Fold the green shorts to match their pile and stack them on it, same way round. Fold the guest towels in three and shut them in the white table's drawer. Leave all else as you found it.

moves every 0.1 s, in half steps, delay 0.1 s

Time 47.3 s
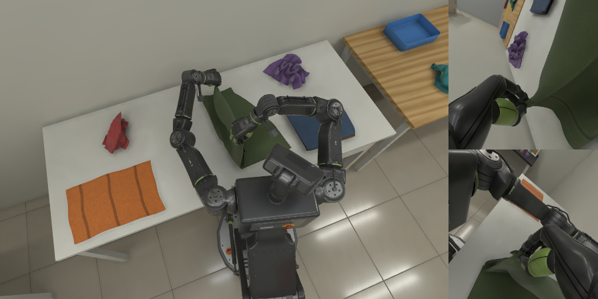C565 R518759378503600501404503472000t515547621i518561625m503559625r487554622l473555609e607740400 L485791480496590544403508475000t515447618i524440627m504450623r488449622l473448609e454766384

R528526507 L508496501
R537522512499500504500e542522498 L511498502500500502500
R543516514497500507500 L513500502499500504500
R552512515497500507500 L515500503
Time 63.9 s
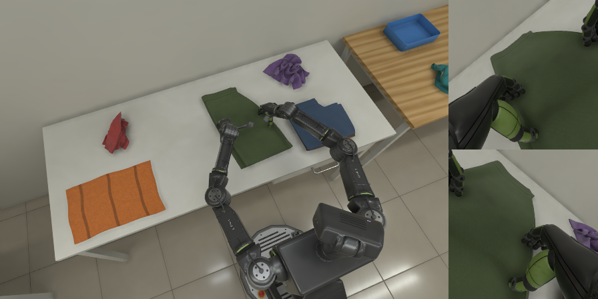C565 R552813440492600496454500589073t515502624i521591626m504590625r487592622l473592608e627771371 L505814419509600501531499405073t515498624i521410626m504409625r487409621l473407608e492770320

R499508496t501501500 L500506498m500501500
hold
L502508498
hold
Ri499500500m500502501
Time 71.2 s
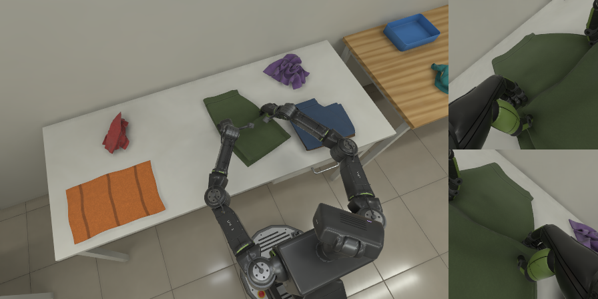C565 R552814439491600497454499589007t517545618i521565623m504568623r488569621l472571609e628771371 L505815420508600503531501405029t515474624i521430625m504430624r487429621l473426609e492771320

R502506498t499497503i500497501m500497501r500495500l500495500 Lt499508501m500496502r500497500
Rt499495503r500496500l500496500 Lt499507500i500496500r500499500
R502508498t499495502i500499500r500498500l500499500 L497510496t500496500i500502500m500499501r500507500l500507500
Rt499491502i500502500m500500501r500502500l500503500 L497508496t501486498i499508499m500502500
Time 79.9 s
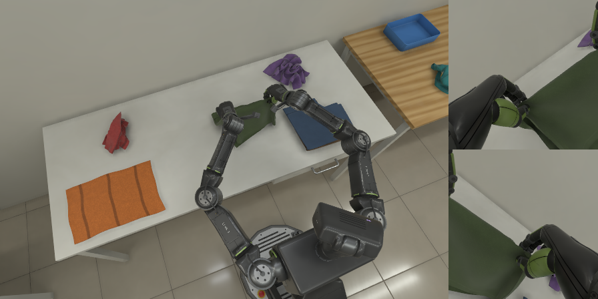C565 R553772439484597519455475586002t518543622i523559626m505560625r487553622l473554610e635756372 L504772420500597525530524408000t518453621i520437626m504444625r487447622l473446609e485754316

R500468498506500501500 L500468500507502503500
R498460498509502502500 L498460500509502502500
R498454500509502504500 L498454502509502502500
R498452500509502504500e496478499 L496450503509502504500
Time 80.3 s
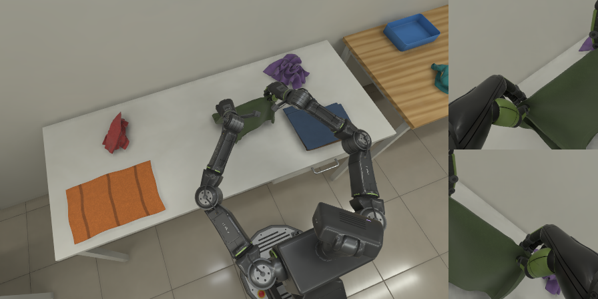C565 R552766440483596524456471585001t518543622i523560626m505560625r487553622l473554610e635754372 L504767420499596529528528408000t518453621i520437626m504444625r487447622l473446609e485752316

R498450500509502502500 L498450502511502504500
R500450500511502502500 L498452502511502502500
R500452500511502504500m500486494 L496452503511502502500
R498450500511502504500 L498450502511502504500i500529488e506476501
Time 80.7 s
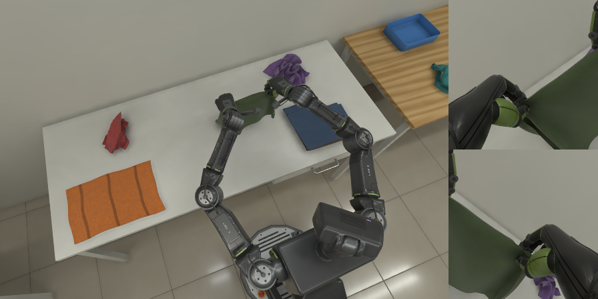C565 R552756441481593530458465583001t518543622i523560626m505560626r487553622l473554610e634750371 L504757422497593535526535410000t518453621i520437626m504444625r487447622l473446609e485749316

R498450500509502502500i496475489r500499499 L498450502511500504500
R500450500509502502500t503533480 L496450503511500504500r500501500
R500454500509502504500r500499500l500499500 L498454502509502502500t502470481
R498458500509500504500 L498458502509502502500
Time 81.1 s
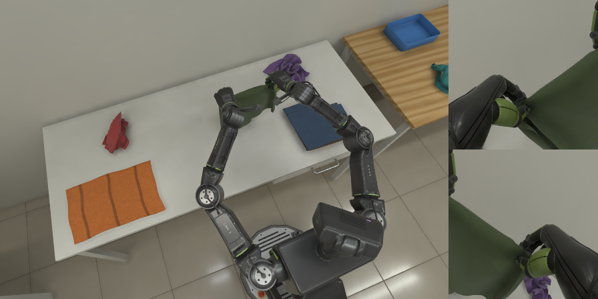C565 R552746442479591537460458581001t517543622i523559626m504560626r487552621l473554610e633746371 L503747423495590542525542413000t519453621i520437627m504444625r487447622l473446609e486744315

R498466500509500502500i496474488 L498468500507502503500
R500476498 L498474498506502501500l500501500
R500486498
hold
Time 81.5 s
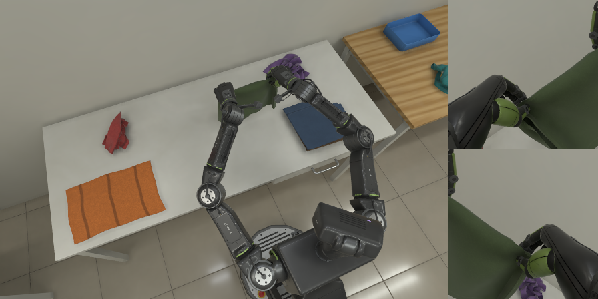C565 R551739442478588541461453579001t517543622i523559626m504560626r487552622l473553610e632744370 L503740424495588546523546414000t519452621i520437627m504444625r487448622l473446609e487742315

Rt504534479
hold
hold
hold
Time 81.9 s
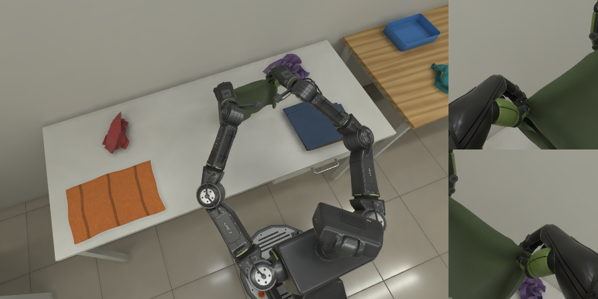C565 R551739442478588541461453579001t517543622i523559626m504560626r487552622l473553610e632744370 L503740425495588547523547415000t519452621i520437627m504444625r487448622l473447609e487742315

hold
hold
R501496496
hold
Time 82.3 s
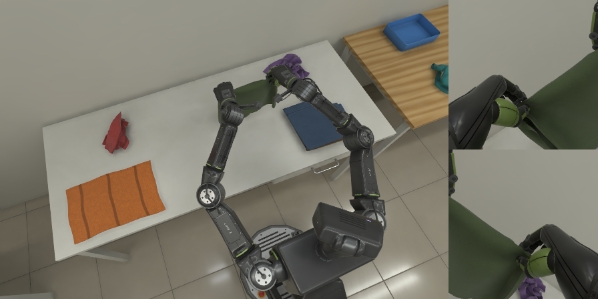C565 R551739442478588541461453579001t517543622i523559626m504560626r487552622l473553610e632744370 L503740424495588547523547415000t519452621i520437627m504444625r487448622l473447609e487742315

hold
R502496498
hold
hold
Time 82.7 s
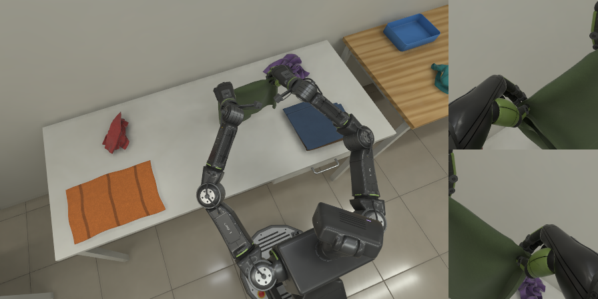C565 R551739442478588541461453579001t517543622i523559626m504560626r487552622l473553610e632744370 L503740424495588547523547415000t519452621i520437627m504444625r487448622l473447609e487742315

hold
hold
hold
hold
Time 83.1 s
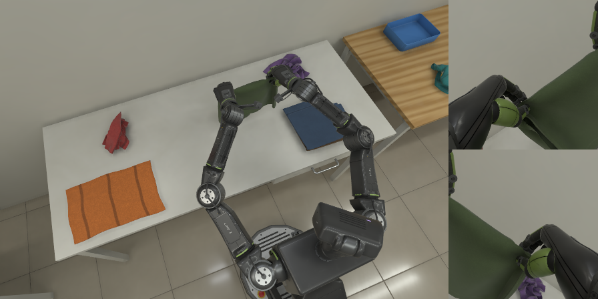C565 R552739442478588541461453579001t517543622i523559626m504560626r487552622l473553610e632744370 L503740425495588547523547415000t519452621i520437627m504444625r487448622l473447609e487742315

hold
hold
hold
hold
